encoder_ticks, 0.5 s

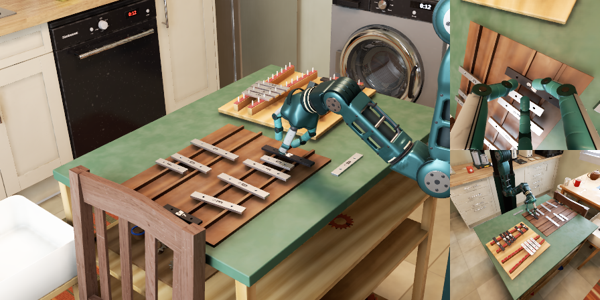R joints -36 -5 134 -20 -65 -163, 427 181 58, 43 12 -90, -86 -25 -44, 30, tips 0 -23 152, 20 12 153, -21 12 153. Torso joints 646. Base. Camera -758 879 802, 80 -36 -48, -43 -90 -5
1642,1990,3571,1823,1307,190,30,0,-23,152,20,12,153,-21,12,153,646,0,0,2048

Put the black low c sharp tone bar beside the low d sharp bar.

1649,1977,3551,1827,1336,197,31,0,-23,152,20,12,153,-21,12,153,646,0,0,2048
